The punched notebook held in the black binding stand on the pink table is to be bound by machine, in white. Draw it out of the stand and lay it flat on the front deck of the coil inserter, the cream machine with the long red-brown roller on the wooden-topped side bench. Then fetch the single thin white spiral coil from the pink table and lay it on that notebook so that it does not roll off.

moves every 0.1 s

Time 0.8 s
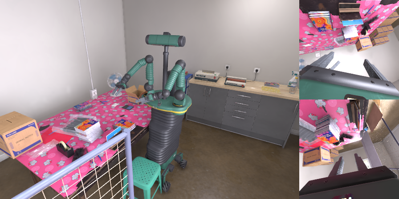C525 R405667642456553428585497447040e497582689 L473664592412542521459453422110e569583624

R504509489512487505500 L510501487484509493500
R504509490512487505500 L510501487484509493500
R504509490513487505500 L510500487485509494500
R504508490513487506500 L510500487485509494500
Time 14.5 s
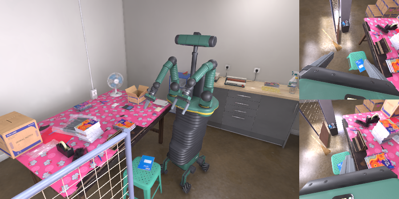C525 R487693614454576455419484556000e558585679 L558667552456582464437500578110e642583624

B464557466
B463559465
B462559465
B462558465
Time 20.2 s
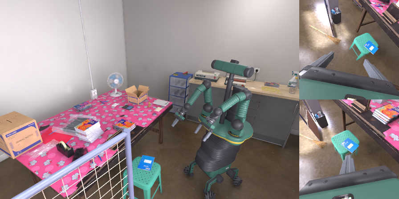C525 R560754625442576472440484579000e650645663 L608728545446582479464500593110e712642585

R501521501e499522499 L501520500e499521500
R501519500e500521500 L501519500e500521500
R501519500e500521500 L501520500e499521500
R501518500e500521501 L501519500e500521500
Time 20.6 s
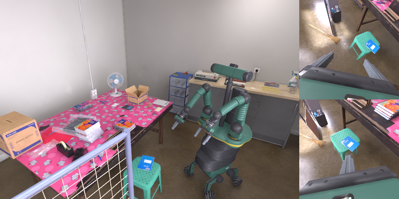C525 R560763626442576472440484578000e650654663 L608737544446582479464500593110e712651585

R501519501e500521501 L501519500e500521500
R501519501e500521500 L501518501e500521500
R501520500e499521498 L501520501e499521500
R501520500e499521499 L500519500e499521499
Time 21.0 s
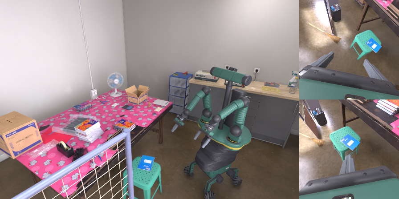C525 R560772626442576472440484579000e650662663 L609746545446582479464500593110e712660585

R500520500e499521500 L501520500e499521499
R501519500e500521501 L501519500e500521500
R501519500e500521500 L501519500e500521500
R501520500e500521499 L501519500e499521500
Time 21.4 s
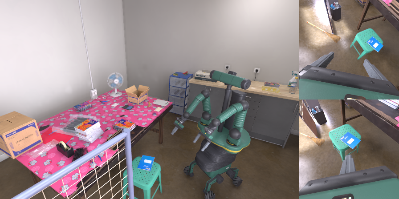C525 R560781626442576472440484579000e650671663 L608755544446582479464500593110e712669585

R501519500e500521500 L501520501e500521500
R501518501e500521501 L501519501e500521500
R501516501e501520503 L501516501e501521500
R501514500e502520505 L500513500e502521501
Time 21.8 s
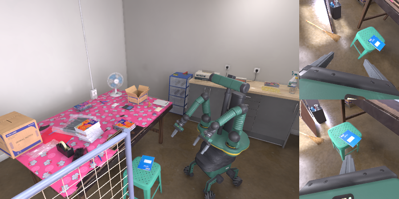C525 R560789626442577472440484578000e651680663 L609763545446582479464500593110e713678585

R500510500e502515504 L500510500e501516500
R500506500e500509501 L501506500e500509500
R500502500e499504499 L501503500e499503500
hold
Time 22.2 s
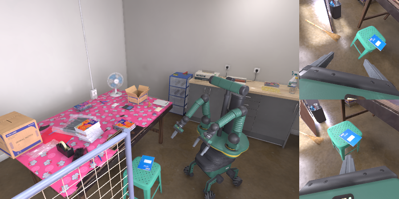C525 R560792625442576472440484579000e651685664 L608766544446582479464500593110e713683585

hold
R501499501
hold
R501499500
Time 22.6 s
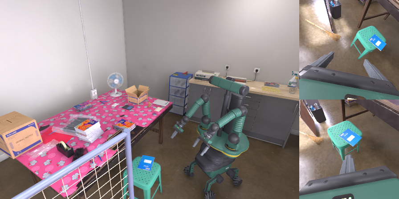C525 R560793626442576472440484579000e651685664 L608767544446582479464500593110e713683585

R500500499500499500522
R498503499500498501500
R494506497500495503500
R489511495500491506500
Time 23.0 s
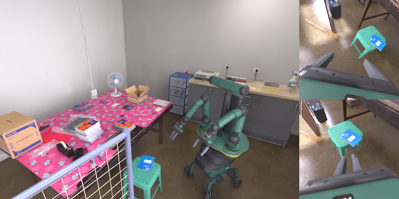C525 R559794625442576470438483576022e649685662 L608767544446582479464500593110e713683585

R484515494500488508500
R481518493500486509500
R480520492500484510500
R481521492500484510500
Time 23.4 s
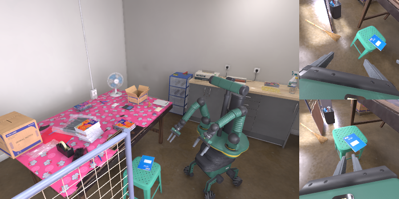C525 R551802622440568458426474563022e637691653 L608767544446582479464500593110e713683585

R481522493501484511500
R482522492501485512500
R482521493501488513500
R482521494502490515500
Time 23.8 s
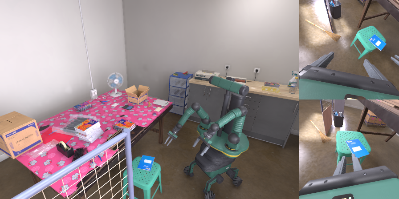C525 R543812618440559447420460546022e622703645 L608767544446582479464500593110e713683585

R483521495502492516500e473538478
R484521495502494517500e475541478
R484520495503495518500
R484520495503495519500
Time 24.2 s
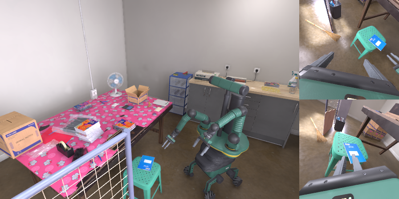C525 R535821616433546442428440536022e611720637 L608767544446582479464500593110e713682585

R485521495503495518500
R486521496504497518500
R487521497505499517500
R488521498507501517500
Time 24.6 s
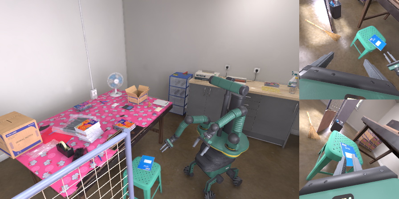C525 R529830614426532441444421527022e604738632 L608767544446582479464500593110e713682585

R489522499508504516500
R489522499509505515500
R490521499509506515500
R490521499510507515500
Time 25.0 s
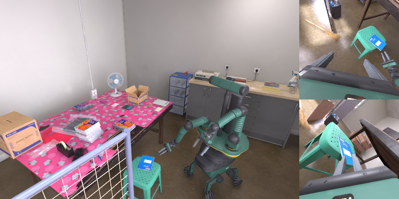C525 R524840614417520448466408519022e604754627 L608767544446582479464500593110e713682585

R490522500510507515500
R490522500509506515500
R492520500509506515500
R493518500508506513500
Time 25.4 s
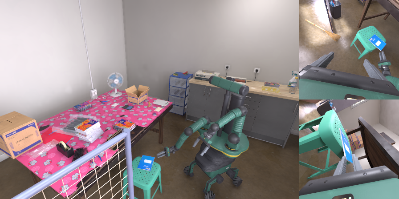C525 R519849614410507458489401507022e606772626 L608767544446582479464500593110e713682585

R494514500506505510500
R496509500504503507500
R498505500502502504500
R500502500501501501500
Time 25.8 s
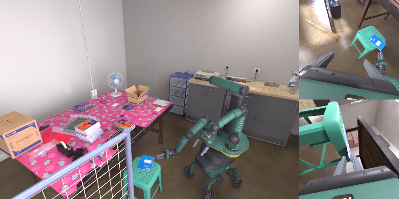C525 R517854614407499462500400500022e608782627 L608767544446582479464500593110e713682585

hold
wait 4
R500498500
hold
hold
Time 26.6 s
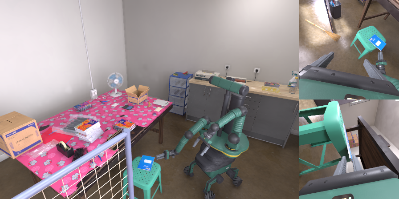C525 R517854613407500463500400500022e608782627 L608767544446582479464500593110e713682585

R497498499
R493498497
R487498495
R483497493
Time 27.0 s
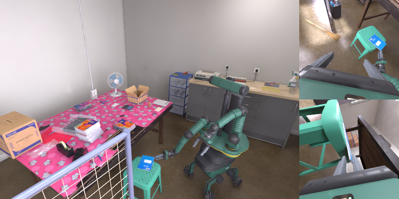C525 R513854612407500462500400500022e607783628 L608767544446582479464500593110e713682585

R482497493
R483497494
R486498495
R489498496
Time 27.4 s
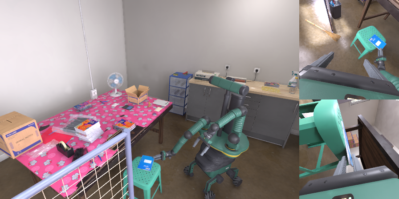C525 R506854609407500462500400500022e606785630 L608767544446582479464500593110e713682585

R493498497
R496498499
hold
R500499500
R500498500500500500478
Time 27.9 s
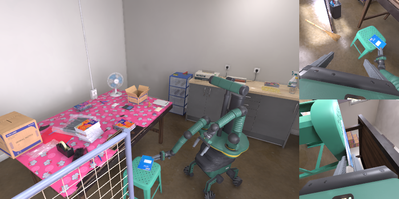C525 R505854608407500463500400500022e606786631 L608767544446582479464500593110e713682585

hold
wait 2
R501499500
hold
hold
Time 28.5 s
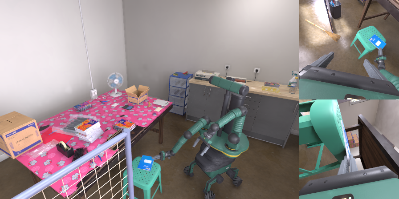C525 R504854608407500463500400500006e606786631 L608767544446582479464500593110e713682585

R501496500
R501493500
R501486500
R502480500
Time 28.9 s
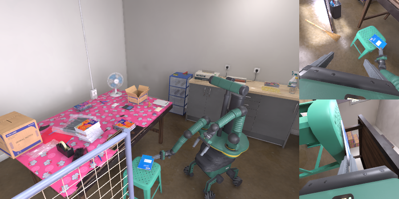C525 R505851608407501463499400500006e606783630 L608767544446582479464500593110e713682585

R506472499
R510467497
R514461496
R517457495
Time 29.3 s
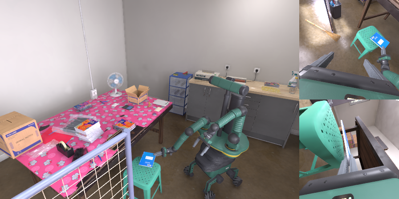C525 R510837607407501462499400499006e607769624 L608767544447582479464500593110e713682586

R518454495
R517452495
R515449496500499502500
R513446496
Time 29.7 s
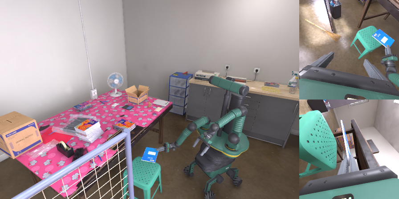C525 R517818606408501462499400499006e612750619 L608767544447582479464500593110e713682585

R512443497499498501500
R510441497499498501500
R510441497499498501500
R509441497499498502500
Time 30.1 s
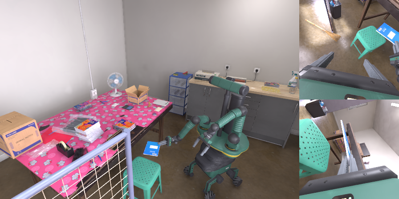C525 R521795604409502459499400499006e620728620 L608767544447582479464500593110e713682585

R510441497499498502500
R510441497499498501500
R510441498499498501500
R510442497499497501500
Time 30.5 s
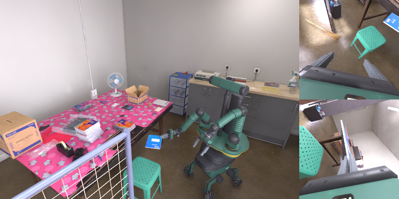C525 R525771603410501456499400499006e631709627 L608767544446582479464500593110e713682585

R509448498
R508455499499498501500
R506466498
R503478499
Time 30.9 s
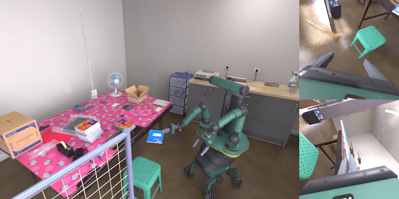C525 R528755602411501454499400500006e640696638 L608767544446582479464500593110e713682585

R502489500
R501495500
hold
hold
L501498501
